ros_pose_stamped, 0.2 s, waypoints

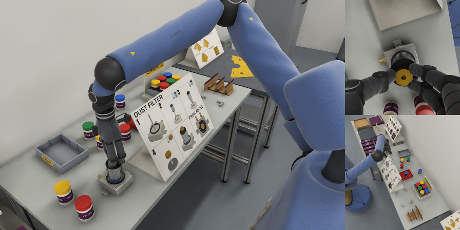R 655 146 133, 0 1 -100, -98 20 0, 19, tips 0 -22 177, 15 20 177, -15 19 177. Base. Camera 46 486 774, 56 -60 -56, -72 -69 1
pose: {position: {x: 0.6552, y: 0.1464, z: 0.1331}, orientation: {x: -0.633, y: 0.774, z: 0.002, w: 0.002}}
gripper: {position: 0.0194}
thumb: {thumb_x: 0.0000, thumb_y: -0.0222, thumb_z: 0.1766}
index: {index_x: 0.0152, index_y: 0.0200, index_z: 0.1771}
middle: {middle_x: -0.0152, middle_y: 0.0195, middle_z: 0.1774}
base: {forward: 0.0000, left: 0.0000, turn_left: 0.000}

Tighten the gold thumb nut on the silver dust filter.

pose: {position: {x: 0.6539, y: 0.1443, z: 0.1314}, orientation: {x: -0.471, y: 0.882, z: -0.001, w: -0.001}}
gripper: {position: 0.0053}
thumb: {thumb_x: 0.0000, thumb_y: -0.0038, thumb_z: 0.1690}
index: {index_x: 0.0152, index_y: 0.0106, index_z: 0.1740}
middle: {middle_x: -0.0152, middle_y: 0.0075, middle_z: 0.1734}
base: {forward: 0.0001, left: 0.0000, turn_left: 0.000}
